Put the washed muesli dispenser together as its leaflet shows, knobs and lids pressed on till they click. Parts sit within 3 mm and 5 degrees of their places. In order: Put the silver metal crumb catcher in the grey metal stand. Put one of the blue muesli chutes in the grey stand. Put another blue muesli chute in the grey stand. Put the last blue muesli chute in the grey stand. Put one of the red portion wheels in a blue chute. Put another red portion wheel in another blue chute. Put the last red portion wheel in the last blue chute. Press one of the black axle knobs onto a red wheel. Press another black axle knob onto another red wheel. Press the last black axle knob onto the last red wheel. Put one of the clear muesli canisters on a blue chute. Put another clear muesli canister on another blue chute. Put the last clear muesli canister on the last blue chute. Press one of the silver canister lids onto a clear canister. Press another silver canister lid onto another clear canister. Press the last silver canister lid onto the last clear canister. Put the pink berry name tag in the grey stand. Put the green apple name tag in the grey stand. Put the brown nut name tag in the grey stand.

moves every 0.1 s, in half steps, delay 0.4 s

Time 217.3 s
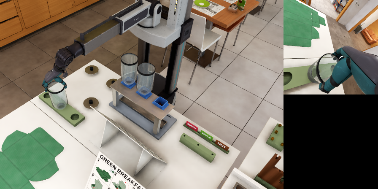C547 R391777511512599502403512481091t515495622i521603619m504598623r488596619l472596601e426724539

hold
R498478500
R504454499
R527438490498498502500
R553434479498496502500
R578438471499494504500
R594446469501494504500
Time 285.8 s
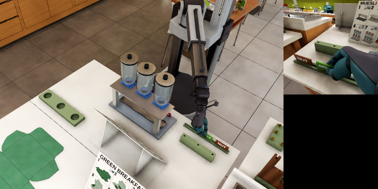C547 R608812466544583465437500422000t515539621i524555621m506555623r492530573l484531564e602766531

R483456523500500502500r500499496l500501499
R462464555498500502500
R444476580496500503500
R433486590496498503500r500500497l500501499
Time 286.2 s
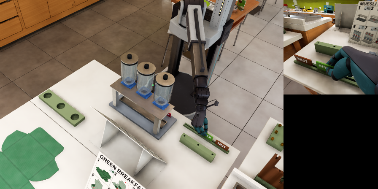C547 R608812466544583465437500422000t515539621i524555621m506555623r492529569l484530560e602766531

R427492591498498502500
R423494587498498502500
R420498584498500502500
R418500580499500504500r500501498
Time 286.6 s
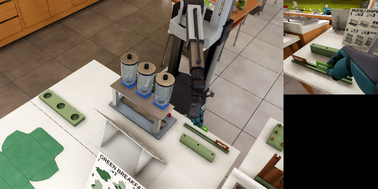C547 R600804478542583463437498423000t515539621i523555621m506554623r492528567l484530558e597759542

R416502580
R415506578500498502500
R411508577498498502500
R413508575498498502500
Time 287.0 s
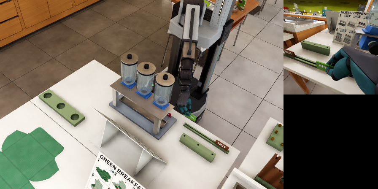C547 R584803497541583462437495422000t515539621i523555621m506554623r492528565l483531557e584758561

R412508573501498504500
R408510573501498504500
R408508573
R408508573499500504500
